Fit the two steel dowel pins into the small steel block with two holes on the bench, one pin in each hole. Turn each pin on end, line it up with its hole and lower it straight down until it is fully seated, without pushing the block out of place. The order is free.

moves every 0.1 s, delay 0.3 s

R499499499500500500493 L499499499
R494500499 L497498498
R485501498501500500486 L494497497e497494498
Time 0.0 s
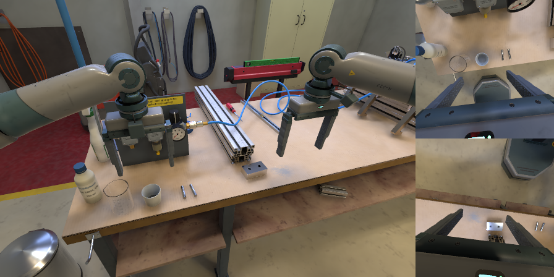C535 R572600376500600500404500472128e635544320 L458601356500600500596500528128e391550306

R471503497502500500500 L487495495e492492495
R459505496504500501481 L480492494e486491491
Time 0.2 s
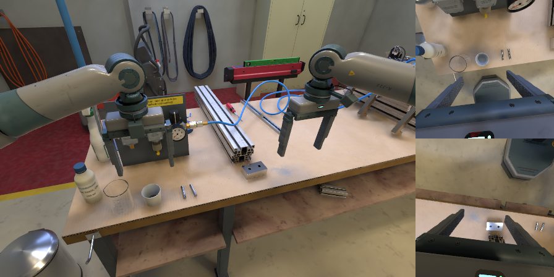C535 R572600376500600500404500472121e635544320 L458601356500600500596500528128e390550306

R447508495507499502500 L474490492e480493487
R439510495511498504483 L470488491e478484484
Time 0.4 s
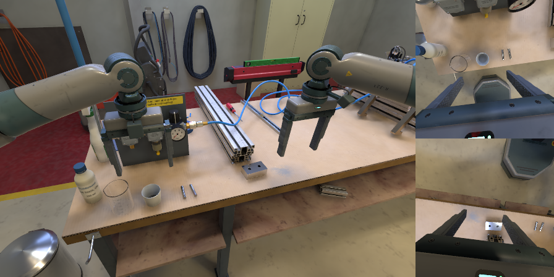C535 R568601376500600500404500472107e633544322 L456601355500600500596500528128e389549305

R434512494515498505500 L467487489e475483481
R432513493518498507482 L466486489e476485481
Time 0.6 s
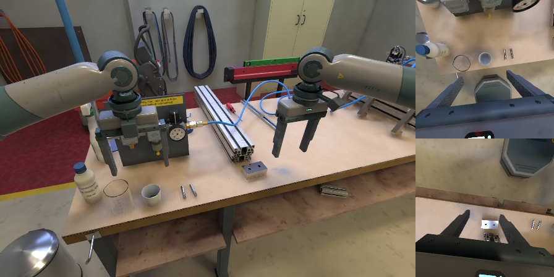C535 R560602376499600504404500472088e630543325 L452599354500600500596500528128e386547303

R432514492520497508500 L467487489e478490482
R433515492521497508483 L470489490
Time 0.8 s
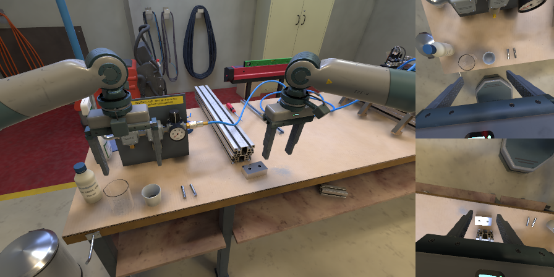C535 R550605375497599511404501471070e627543328 L447597353500600500596500528128e382544300

R434518493522497508500 L475491492
R435520493523497508491 L481493494
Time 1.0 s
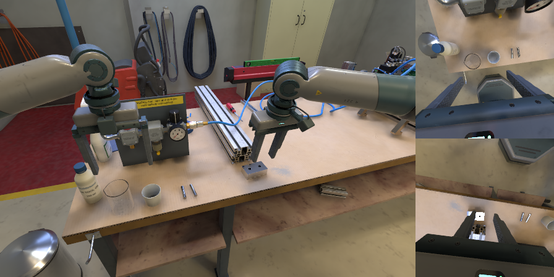C534 R538607374493597523405500470052e623544331 L441595351500600500596500528128e378542297

R436523493522497508500 L488495495
R437526493521497508500 L494497497
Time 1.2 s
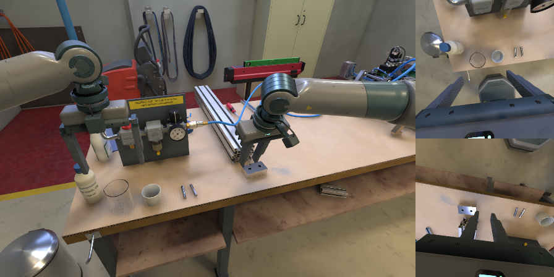C534 R527610373489593534405500468035e619546335 L437593350500600500596500528128e375541294

R439530494519497508500e449535527 Le500500500
R442536495517497507500e447541523
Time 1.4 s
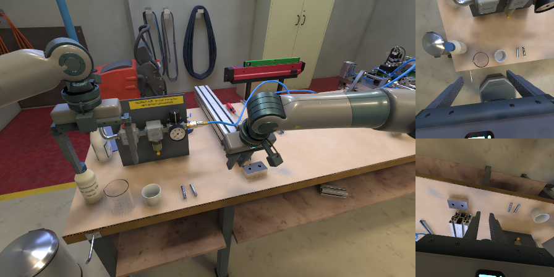C534 R517614372484587546406501467026e612549339 L434593349500600500596500528128e373541293

R450540497514498506500e451543518 Le501501501
R459543500510498504500
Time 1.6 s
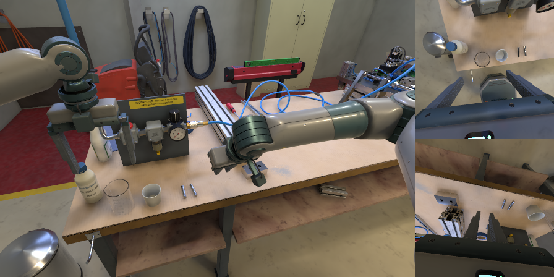C534 R506619371480581555406500465026e603555344 L434592349500600500596500528128e373541292

R470542502507499502500
R480538504
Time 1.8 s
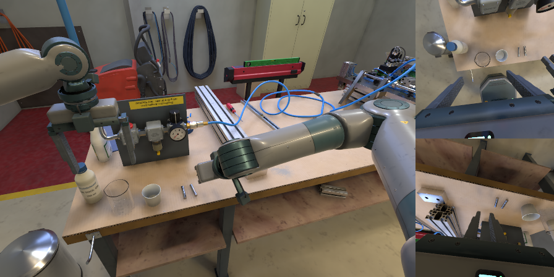C535 R497627370476575562407500464026e595563347 L434593349500600500596500528128e373541292

R488531504
R494523503
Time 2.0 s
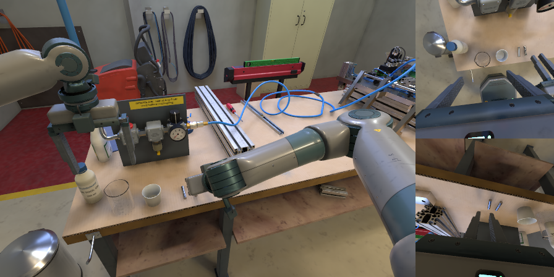C535 R491633371475572565407500463026e589568349 L434592349500600500596500528128e373541292

R498514502
hold
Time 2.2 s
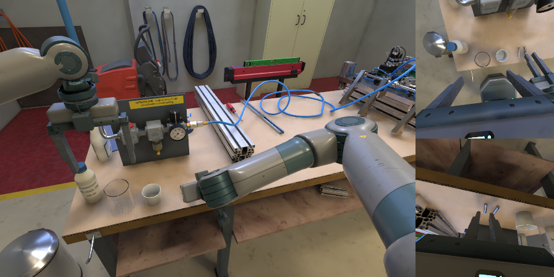C535 R489639371475571566407501463026e585573349 L434592349500600500596500528128e373541292

hold
R500500499
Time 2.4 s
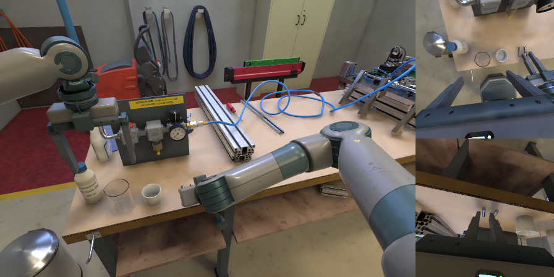C535 R488642372474571566407501463026e585575349 L434592349500600500596500528128e373541292

hold
hold
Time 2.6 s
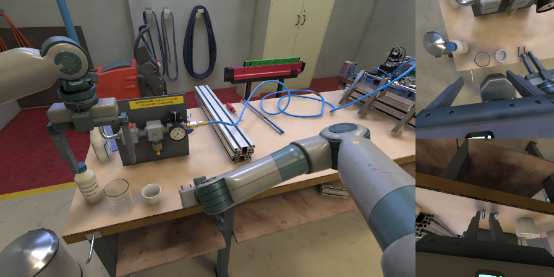C535 R488643372474571566407501463026e585575349 L434592349500600500596500528128e373541292

hold
hold
L500498498
R500498498
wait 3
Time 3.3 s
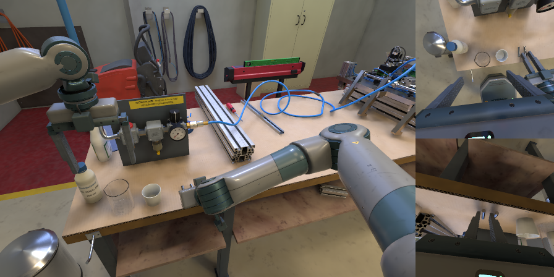C535 R488643372474571566407501463026e585575349 L434592349500600500596500528128e373541292

R503501500500497501497
R505503501500495501493
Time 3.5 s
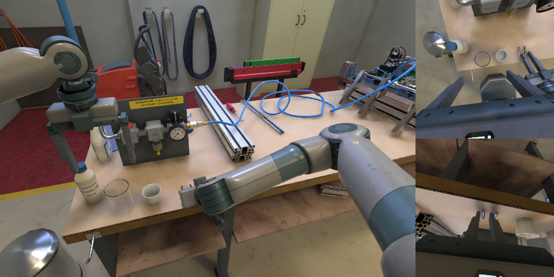C535 R488643372474571566407501463026e585575349 L434592349500600500596500528128e373540292

R505504501500495501500
R503502500500497500481
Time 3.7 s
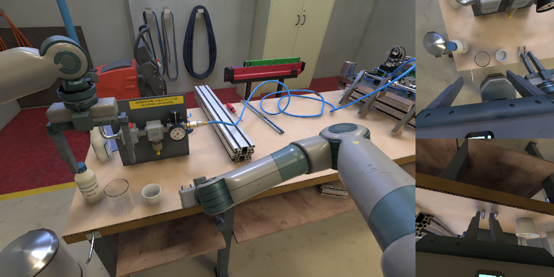C535 R488643372474571566407500463023e585575349 L434592349500600500596500528128e373540292

R501500499
hold
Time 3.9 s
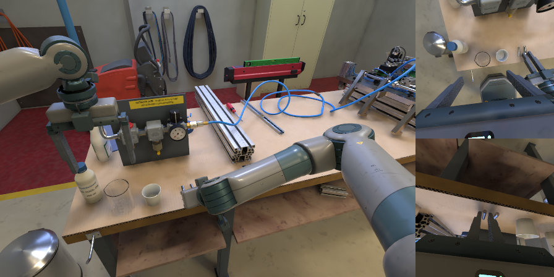C535 R489644372471571565409500460019e588575348 L434592349500600500596500528128e373540292

hold
R501498499
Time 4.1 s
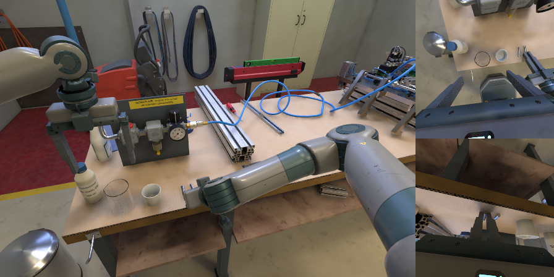C534 R489644372470571564409500458011e589575348 L434592349500600500596500528128e373540292

R502491500499502502500
R503483501497505504500
R507475503493513510500
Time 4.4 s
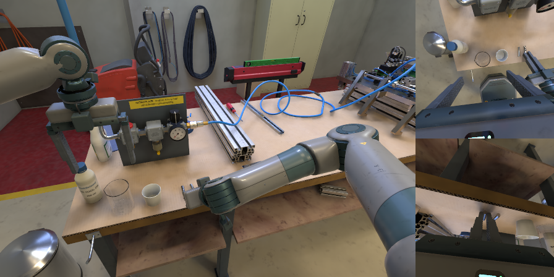C535 R489644372471571564409500458011e589575348 L434592349500600500596500528128e373540292

R512473505489521516500
R518472508485530522500
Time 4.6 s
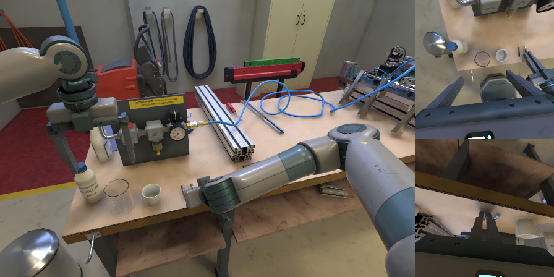C535 R490642372471571564408498460011e590574348 L434592349500600500596500528128e373540292

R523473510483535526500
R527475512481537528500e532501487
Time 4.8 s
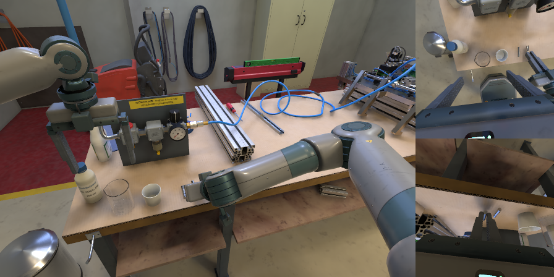C535 R491637373472572563405489470011e592573347 L434592349500600500596500528128e373540292

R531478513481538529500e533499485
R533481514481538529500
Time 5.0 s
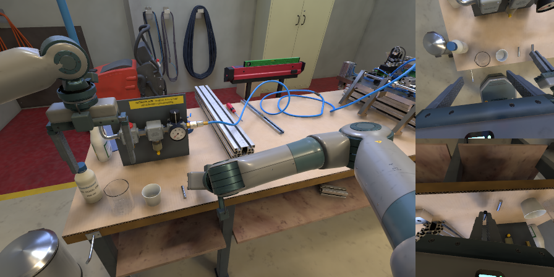C535 R495633375473575561404473491011e596573346 L434592349500600500596500528128e373540292

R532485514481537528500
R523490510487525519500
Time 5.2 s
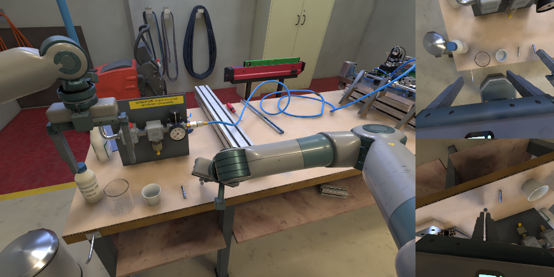C535 R500629377474577558411458516000e602573343 L434592349500600500596500528128e373541292

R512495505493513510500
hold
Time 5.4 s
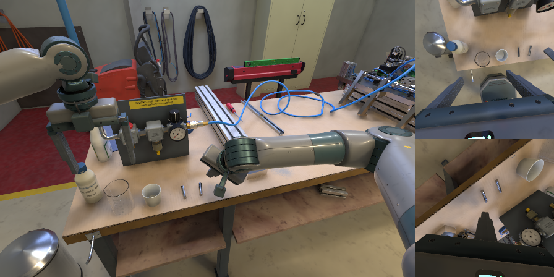C534 R505627380473579555425447540000e608573340 L434592349500600500596500528128e373541292

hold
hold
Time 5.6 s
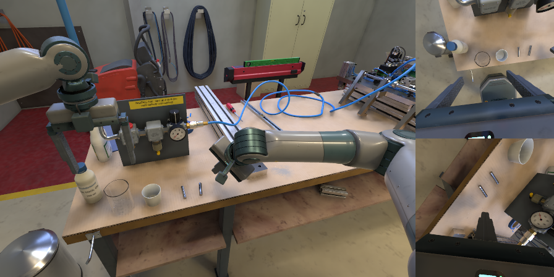C535 R508626381472580553435444551000e611574339 L434592349500600500596500528128e372541292

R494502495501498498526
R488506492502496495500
